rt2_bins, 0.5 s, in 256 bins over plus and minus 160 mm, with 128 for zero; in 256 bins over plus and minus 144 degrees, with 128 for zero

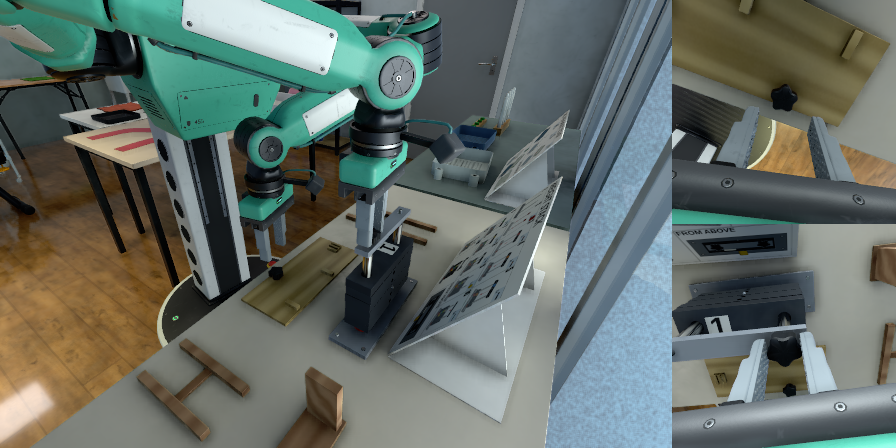R 636 -79 206, 1 0 -100, 25 -97 0, 29. L 424 -108 86, 0 0 -100, 38 -92 0, 45. Base. Camera 875 -399 462, -59 61 -53, 72 70 1

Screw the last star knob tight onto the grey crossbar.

0 128 128 128 128 128 71 201 128 128 114 128 128 128 151 128 128 128
